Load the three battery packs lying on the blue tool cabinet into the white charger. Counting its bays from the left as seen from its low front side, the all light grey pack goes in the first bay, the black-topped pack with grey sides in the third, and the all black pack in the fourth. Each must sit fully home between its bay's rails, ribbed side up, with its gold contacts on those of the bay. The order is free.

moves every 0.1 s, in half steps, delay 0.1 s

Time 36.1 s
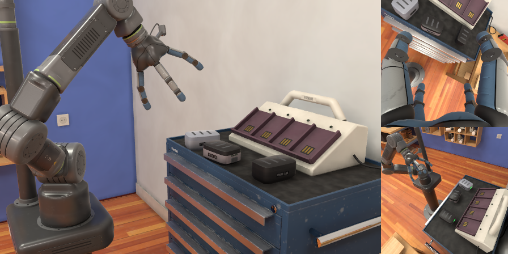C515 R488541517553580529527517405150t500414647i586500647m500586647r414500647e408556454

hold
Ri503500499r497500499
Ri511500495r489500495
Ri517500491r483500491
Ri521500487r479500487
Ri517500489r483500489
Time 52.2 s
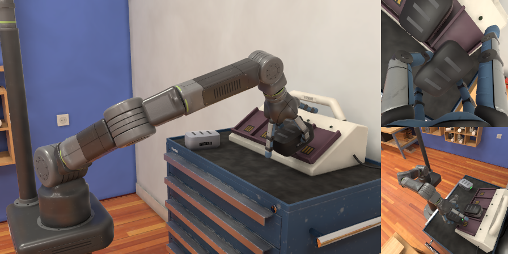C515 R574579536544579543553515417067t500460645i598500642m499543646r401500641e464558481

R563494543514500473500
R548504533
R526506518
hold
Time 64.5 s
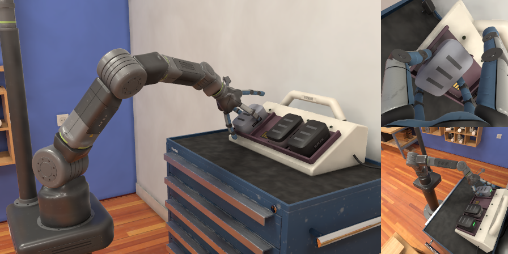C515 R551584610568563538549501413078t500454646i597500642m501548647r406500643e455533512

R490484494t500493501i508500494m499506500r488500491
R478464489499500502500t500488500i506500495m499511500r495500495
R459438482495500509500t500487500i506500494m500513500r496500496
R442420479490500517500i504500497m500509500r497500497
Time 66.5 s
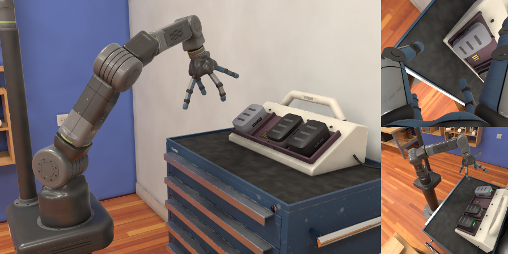C515 R519564606534592520549500413109t500437647i615500629m500562647r386500629e452529518

hold
hold
hold
hold
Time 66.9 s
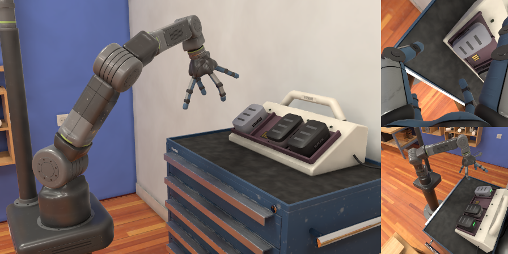C515 R519564606534592520549500413109t500437647i615500629m500562647r386500629e452529518

done
